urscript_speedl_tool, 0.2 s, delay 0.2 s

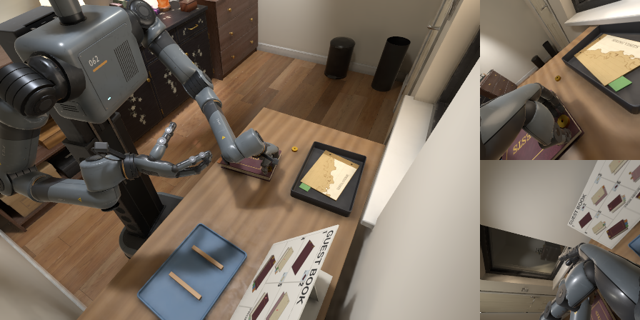R -149 449 482, 66 -21 72, 74 38 -56, 96, tips 17 -13 122, 29 106 123, 6 107 125, -18 107 121. L 70 763 664, -2 100 -4, -54 -4 -84, 33, tips 17 -22 124, 26 -71 125, 6 -72 124, -13 -40 67. Camera 812, -4 73 68, 100 5 0

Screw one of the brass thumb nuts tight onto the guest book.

speedl(in_tool([0.000, 0.000, 0.000, 0.00, 0.00, 0.00]), a=5) # right
rq_move(0) # right
set_thumb([0.000, 0.000, 0.000]) # right
set_index([0.000, 0.000, 0.000]) # right
set_middle([0.000, 0.000, 0.000]) # right
set_ring([0.000, 0.000, 0.000]) # right
speedl(in_tool([0.005, 0.007, 0.001, -0.03, -0.03, -0.01]), a=5) # left
rq_move(228) # left
set_thumb([0.000, -0.030, 0.000]) # left
set_index([0.000, 0.025, 0.000]) # left
set_middle([0.000, 0.030, 0.000]) # left
set_ring([0.000, 0.000, 0.000]) # left
